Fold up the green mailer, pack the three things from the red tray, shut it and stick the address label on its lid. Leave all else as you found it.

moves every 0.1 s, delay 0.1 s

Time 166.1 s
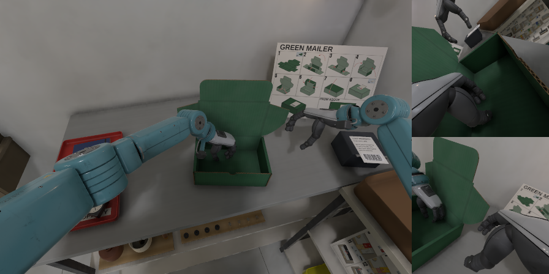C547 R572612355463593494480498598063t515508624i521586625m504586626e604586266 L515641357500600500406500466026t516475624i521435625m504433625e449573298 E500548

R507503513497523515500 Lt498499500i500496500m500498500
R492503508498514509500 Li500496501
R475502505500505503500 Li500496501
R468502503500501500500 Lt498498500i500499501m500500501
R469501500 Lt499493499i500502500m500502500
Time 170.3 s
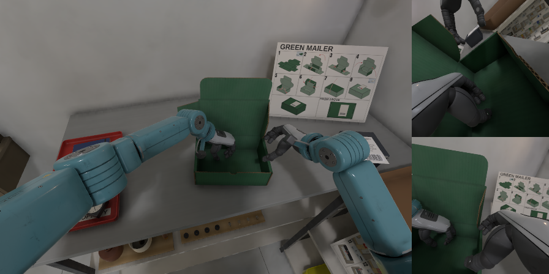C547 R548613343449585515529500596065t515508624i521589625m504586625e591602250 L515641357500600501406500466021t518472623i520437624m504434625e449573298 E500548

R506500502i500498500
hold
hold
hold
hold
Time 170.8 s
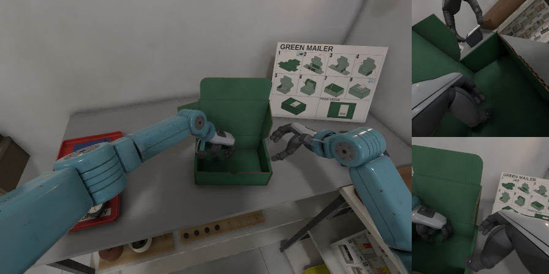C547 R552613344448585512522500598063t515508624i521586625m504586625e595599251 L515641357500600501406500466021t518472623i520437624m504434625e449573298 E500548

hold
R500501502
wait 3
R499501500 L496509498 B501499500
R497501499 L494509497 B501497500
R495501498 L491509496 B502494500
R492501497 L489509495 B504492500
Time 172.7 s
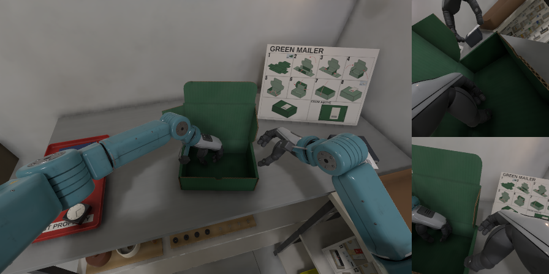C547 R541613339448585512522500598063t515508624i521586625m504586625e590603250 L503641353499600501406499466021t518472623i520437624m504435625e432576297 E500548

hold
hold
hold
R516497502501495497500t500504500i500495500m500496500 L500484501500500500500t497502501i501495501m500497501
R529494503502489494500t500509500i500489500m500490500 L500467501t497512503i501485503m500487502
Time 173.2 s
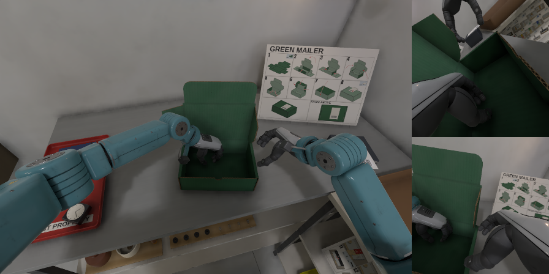C547 R541613339448585511522500598063t515508624i521586625m504586625e589603250 L503641353499600501406500466021t518472623i520437624m504435625e432576297 E500548

R526494501503484491500t500512500i500487500m500488500 L501457501t499527502i500472502m500475501
R514497496503480488500t500511500i500488500m500488500 L499460496499499500500t500531500i500469500m500472500
R506498495504477487500t500510500i500489500m500488500 L499460485498493500500t500524498i500480499m500478499
R504499494504477487500t500510500i500489500m500488500 L496463474497487499500i500489498m500487499
R504500493503477486500t500510500i500494501m500494500 L482471474496484499500m500494499e464490494
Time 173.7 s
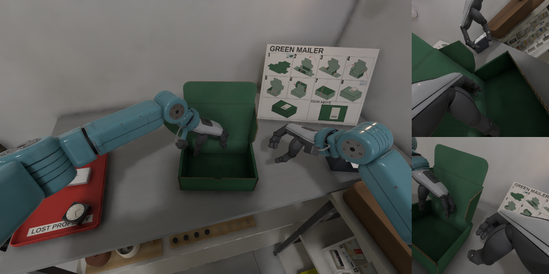C547 R551611338463593502490494599033t515522625i521569625m504570626e603594252 L503621350499600500408499462086t515504625i521402626m504404626e424569299 E500548

R503500493503477486500t500506500i500496500m500494500 L465479482496484499500
R502500493504477487500t500504500i500497500 L453490492496484499500
R501500493504477487500t500502499i500497499m500498499 L448499499495484499500
R502500493504477487500t501510497i500492498m500497498 L448501502496483499500
R502500493503479488500t500502500i500499500m500499500 L447502503497483500500
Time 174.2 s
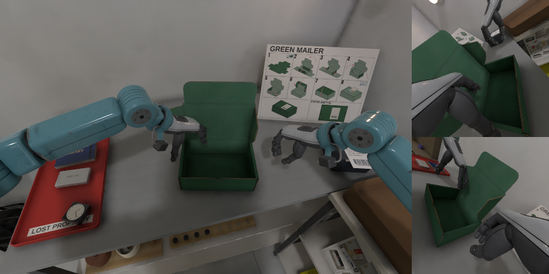C547 R554611334488599498447495585015t515531624i521561625m504561625e609586257 L484611342502600494423498436095t515508624i521398625m504398625e403566292 E500548

R501500495502487493500t500506499i500497499m500498500 L447503504497484501500
Rt501510497i499494498m500496499 L447503504497484501500
R500500500t499497501i500503501m500501500 L448503506498483501500
Rt499494502 L448504508499483501500e477490480
L448505510499484501500
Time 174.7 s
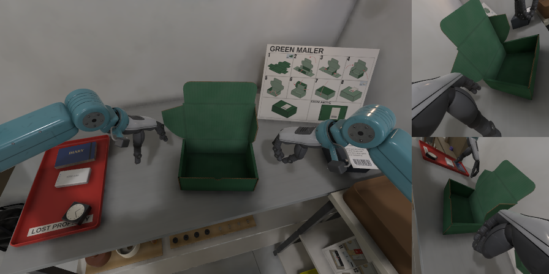C547 R555611332500600500431499572000t516541622i521555624m504557624e611583259 L456613344505599490447494415095t515508624i521398625m504398625e386564280 E500548

L448505511499484501500
L448505510500483501500
L448505511500483502500
L449505511500483502500
L449505511501483502500
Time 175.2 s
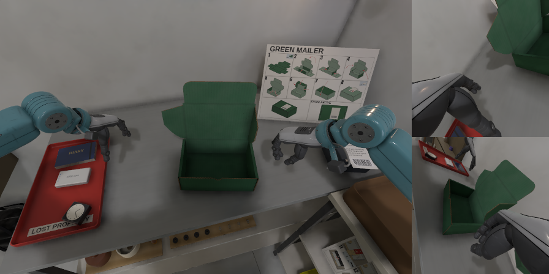C547 R555611332499600500431499573012t515533625i521561626m504560625e611583259 L427615350506599491476492403095t515508624i521398625m504398625e378560271 E500548

L449505511502484503500
L449505510502484503500
L449505510502484503500
L449505510503484503500e497496497
L449505510504484504500e498497499
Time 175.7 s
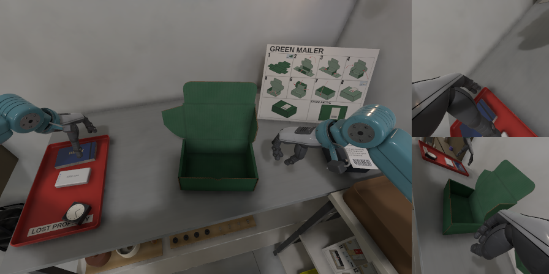C547 R555611332499600500431499573012t515533625i521561626m504560625e611583259 L400618357504600495507495400095t515508624i521398625m504398625e374558267 E500548

L453504510504485504500e500500501
L471503506502490503500
hold
L500500500
hold
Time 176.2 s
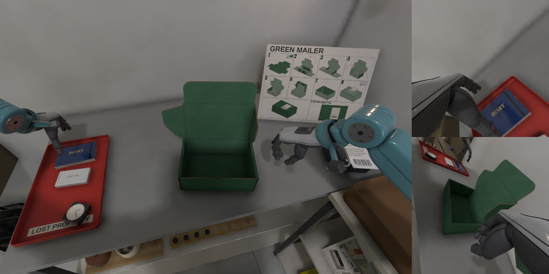C547 R555611332499600500431500573012t515533625i521561626m504560625e611583259 L381619361500600500528500404095t515508624i521398625m504398625e374558267 E500548

hold
hold
R500500499
L501499500
R500500499500500499500
hold
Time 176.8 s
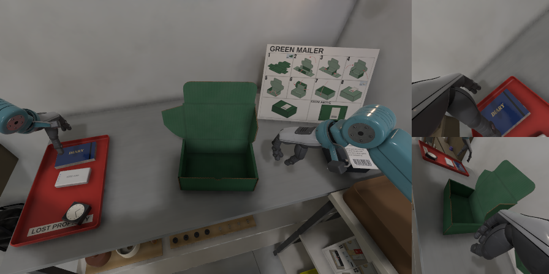C547 R555611332500600500431500573012t515533625i521561626m504560625e611583259 L381619361500600500528500404095t515508624i521398625m504398625e374558267 E500548

hold
L500513500
L500527500
L500533500
L500531500
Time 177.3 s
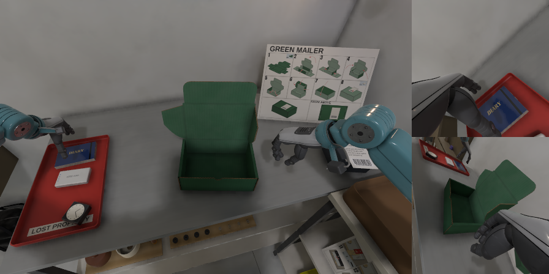C547 R555611332500600500431500573012t515533625i521561626m504560625e611583259 L381627361500600500527500404095t515508624i521398625m504398625e375560267 E500548

L501525500
L501520500
L500517500
L500516499
L500510500
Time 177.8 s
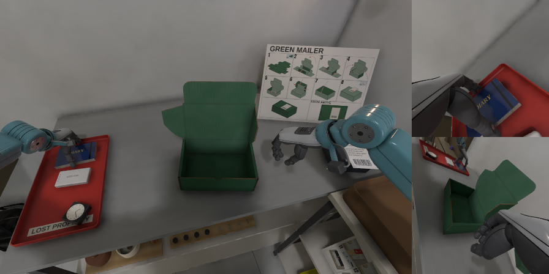C547 R555611332500600500431500573012t515533625i521561626m504560625e611583259 L381639361500600500527500404095t515508624i521398625m504398625e379566269 E500548

hold
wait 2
Lt500495500i500503500m500505500
Li500503500
Lt500495500i500499500m500505500
Lt500496500i500494498m500505500
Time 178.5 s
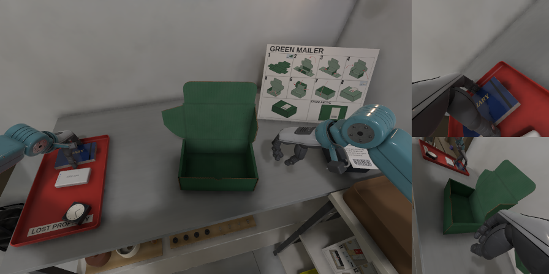C547 R555611332500600500431500573012t515533625i521561626m504560625e611583259 L381641361500600500528500404087t515504625i521403627m504402625e380567269 E500548

Lt500501500m500505500
Lm500501500
Lt500485501i500504501m500504500
Lt501469500i500514503m500509500
Lt502459497i500521502m500514499
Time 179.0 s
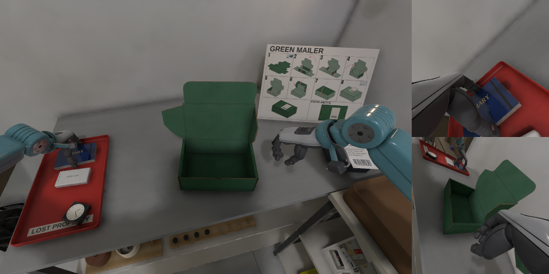C547 R555611332500600500431500573012t515533625i521561626m504560625e611583259 L381641361500600500528500404084t515503625i521402627m504405625e380567269 E500548

Lt502462497m500515499
Li499521502m500515499
Lt502461496i499520502
Li499519502
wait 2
L500491499
L500479500
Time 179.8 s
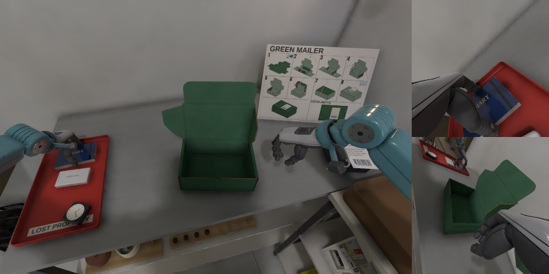C547 R555611332500600500431500573012t515533625i521561626m504560625e611583259 L381640361500600500528500404080t515501625i520405627m504407626e380567269 E500548

L499463501
L502453500
L511453497500501500500e488479494
L524460495500503499500e491482495
L537476492499505500500
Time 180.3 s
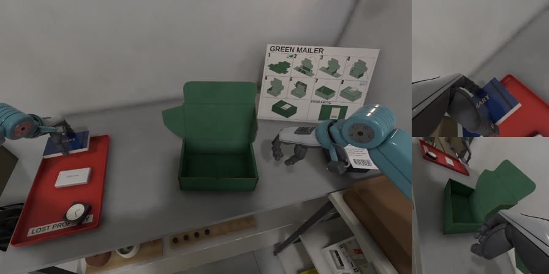C547 R555611332500600500431500573012t515533625i521561626m504560625e611583259 L383621360500600500527500404080t515501625i520405627m504407626e374559267 E500548

L547491490499505500500
L551499489500506500500
L551499489500506500500
L552500489499506499500
L552500489499506499500
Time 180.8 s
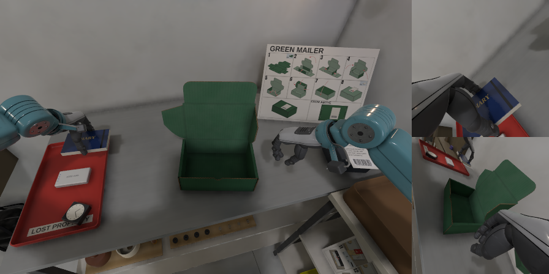C547 R555611332500600500431500573012t515533625i521561626m504560625e611583259 L407615355499600500517500402080t515501625i520405627m504407626e375559267 E500548

L551499489500506500500
L551499489500506500500e513508515
L551499489500506500500e516508518
L551498490500506500500t501460497i500518502e519510519
L552499489500506500500e522512519
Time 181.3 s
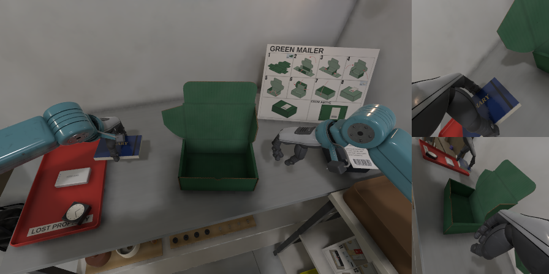C547 R555611332500600500431500573012t515533625i521561626m504560625e611583259 L435615348500600500506500400080t515501625i520405627m504407626e382564275 E500548

L552499490500505500500e525512520
L552499492500504499500
L552499494499504499500
L552499497
L552500500
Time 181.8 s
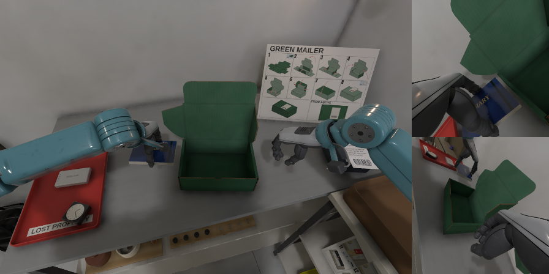C547 R555611332500600500431500573012t515533625i521561626m504560625e611583259 L463614343500600500497500400080t514501625i521405627m504407626e397571285 E500548

L552500501e545505521
L552499501e546502519
L552498501501500500500e547502516
L553499501e549501512
L552500501e550499509
